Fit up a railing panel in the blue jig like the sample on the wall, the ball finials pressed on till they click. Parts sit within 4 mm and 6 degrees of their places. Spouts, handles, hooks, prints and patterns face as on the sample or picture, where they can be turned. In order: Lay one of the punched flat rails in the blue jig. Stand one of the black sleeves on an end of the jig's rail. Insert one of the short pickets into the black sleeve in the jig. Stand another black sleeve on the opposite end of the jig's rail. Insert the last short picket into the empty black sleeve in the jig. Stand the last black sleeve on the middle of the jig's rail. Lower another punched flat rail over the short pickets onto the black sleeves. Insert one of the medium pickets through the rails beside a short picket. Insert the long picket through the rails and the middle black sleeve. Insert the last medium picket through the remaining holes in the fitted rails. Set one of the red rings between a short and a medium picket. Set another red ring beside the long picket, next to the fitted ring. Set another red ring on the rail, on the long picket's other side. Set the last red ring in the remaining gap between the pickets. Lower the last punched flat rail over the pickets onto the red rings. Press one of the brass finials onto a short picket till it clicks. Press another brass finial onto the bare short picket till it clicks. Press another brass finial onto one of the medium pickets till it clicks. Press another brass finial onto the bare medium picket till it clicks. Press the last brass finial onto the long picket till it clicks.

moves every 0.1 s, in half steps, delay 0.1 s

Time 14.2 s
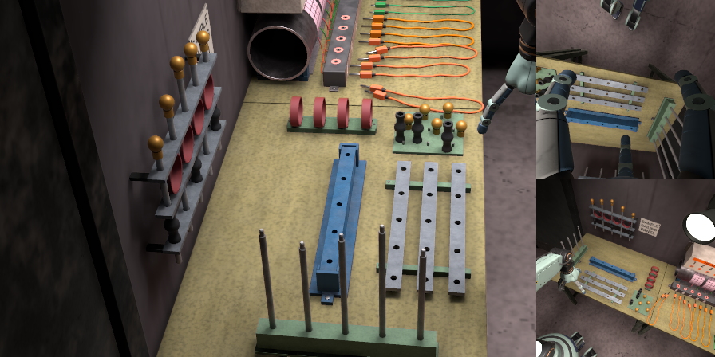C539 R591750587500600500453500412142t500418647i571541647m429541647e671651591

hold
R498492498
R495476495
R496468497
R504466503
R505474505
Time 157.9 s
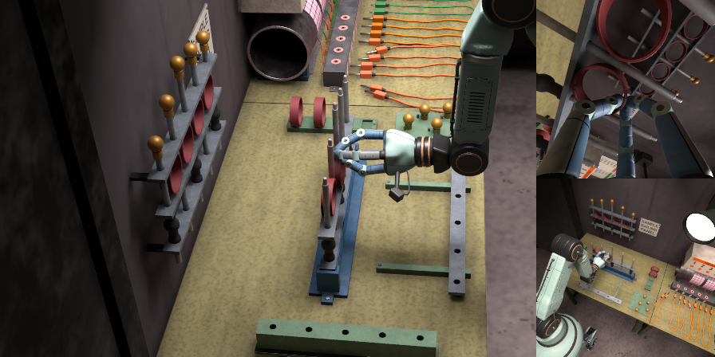C539 R506776608403510521490400501001t500488647i506504645m494503645e580683591

hold
Rt500507496m506496496
Ri494496496
hold
R500500500t500506497i495497497m505498497
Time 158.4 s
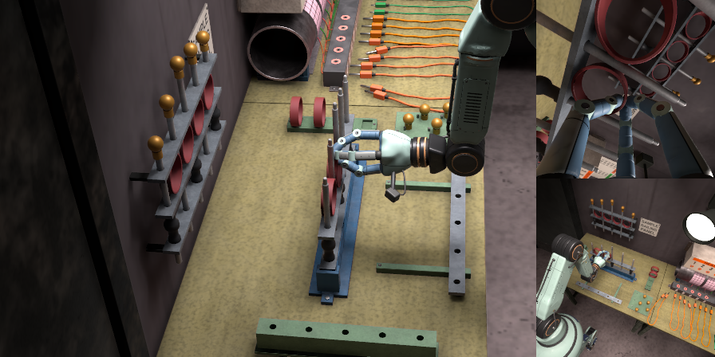C539 R505776608403510521490401501001t500488646i506503645m494503645e580684591

R500502500t500502499i498499499m502499499
R500502500t500499500i501501500m499501500
Rt500497500i503502500m497501500
Rt500495500i504502500m496502500
Rt500493500i508504501m492504501
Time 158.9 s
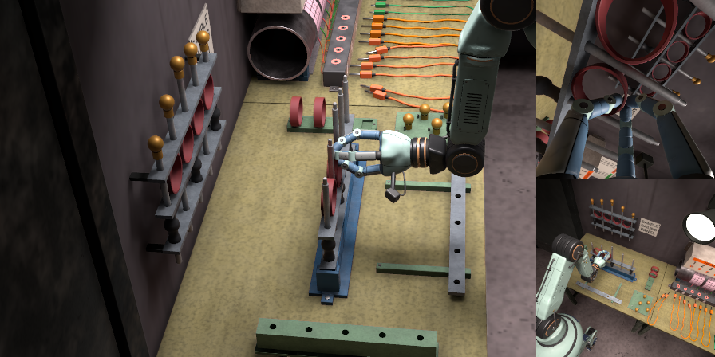C539 R505776608403510521490400501009t500483646i510506646m491505645e579684591

Rt500496500i507504501m493504501
Rt500499500
R504500499t500498500i505503500m495503500
R519500497
R537500496
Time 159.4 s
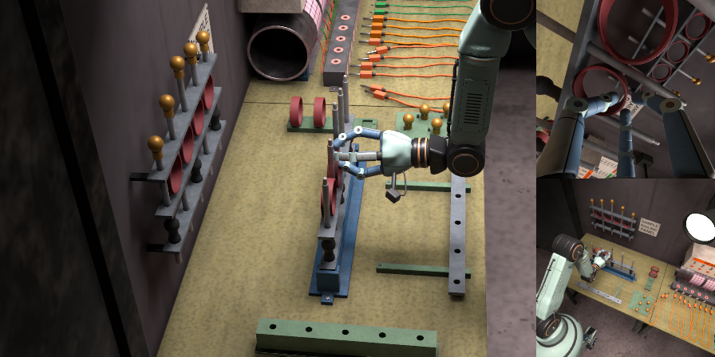C539 R508776607403510521490401501025t500479646i518510646m482510646e580684591

R555502510
R564506532500500498500
R555510565
R539512591499498496500
R531514604
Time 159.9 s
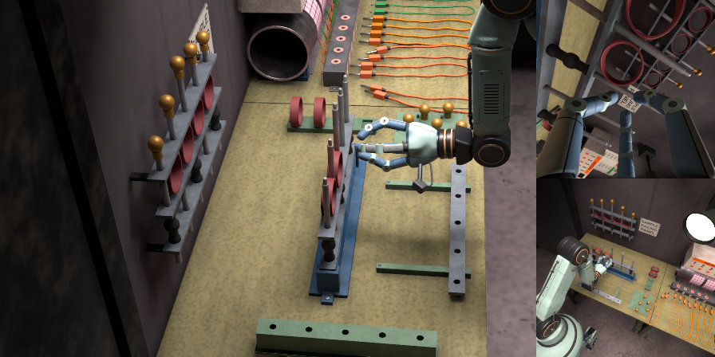C539 R521778620403512520488401502026t500479646i518511646m482510646e584684603

R530512606501500496500
R529514604501500496500
R524516605499500496500
R518520606499500496500
R510522605499500496500
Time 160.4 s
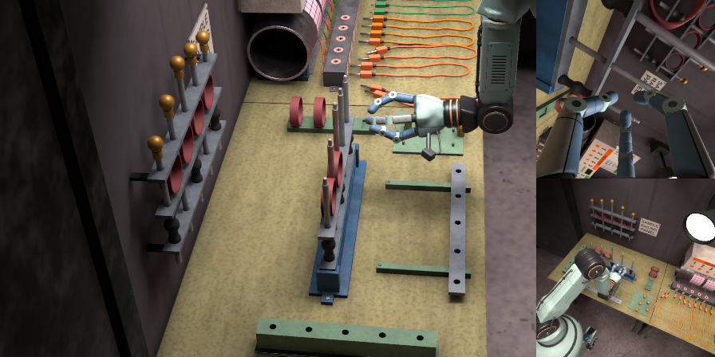C539 R528783648403515519485401502026t500479646i518511646m482510646e593687623

R500528605499500496500
R491532602499500496500
R483538601499500494500
R475540597
R467542594501500496500
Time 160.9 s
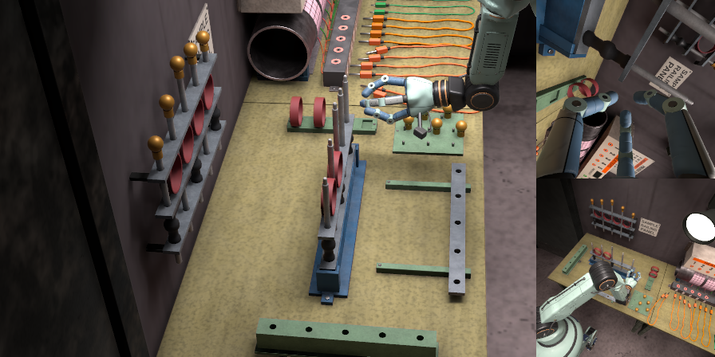C539 R524792676404519518481402503026t500479646i518511646m482510646e597698638

R464542592501500496500
R463544594499500494500
R466544590
R468538580499500496500
R469534568
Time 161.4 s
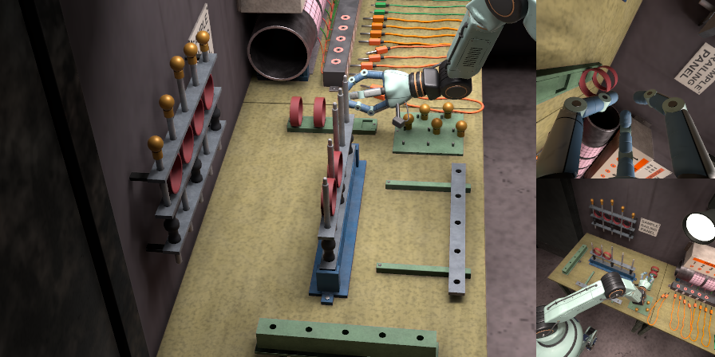C539 R515804701404523516477403504026t500479646i519511646m482510646e597717648

R470526548
R471522530500502498500
R476516514
R483512507
R488506502
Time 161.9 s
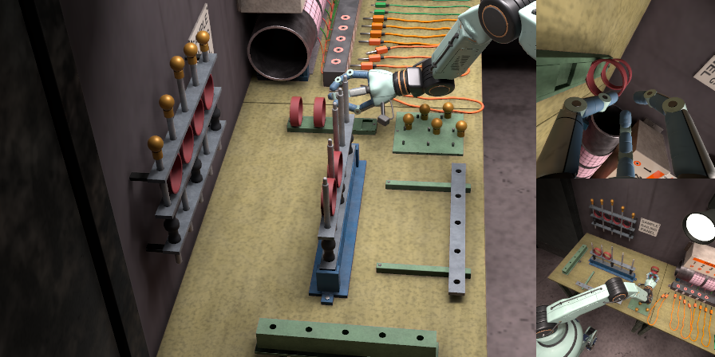C539 R509810709405525517476403504026t500479646i518511646m482510646e595727650

R492502501
hold
hold
hold
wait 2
R488506502t500505500i496498500m503498500
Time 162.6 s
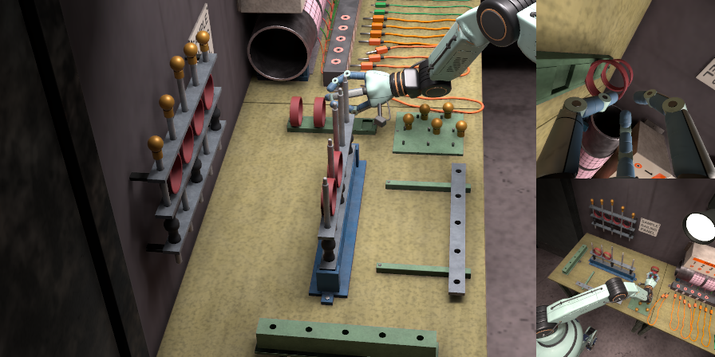C539 R508810709405525517476403504026t500479646i518511646m482510646e595728650

R475510504
R471512506t500505500i496498500m503498500
R475508506t500505500i496498500m504498500
R481506503t500505500i496498500
R488504502t500505500i496498500m504498500
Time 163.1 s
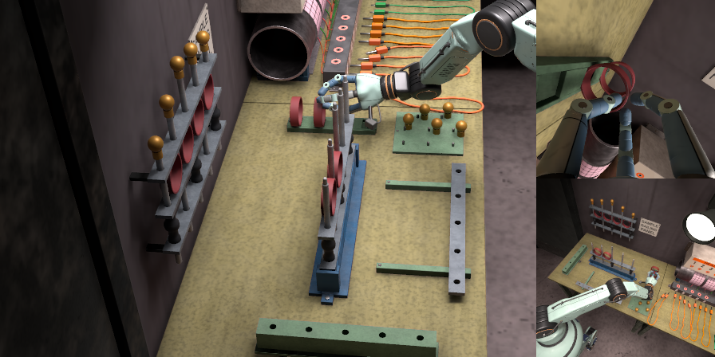C539 R501813711405525517476403504012t500488647i512507646m487508646e593734649

Rt500505500i496497500m504498500
Rt500505500i496497500m504498500
Rt500503500i501500500m499500500
Rt500504497i494496496m506497496
Rt500509495i488492492m512493493
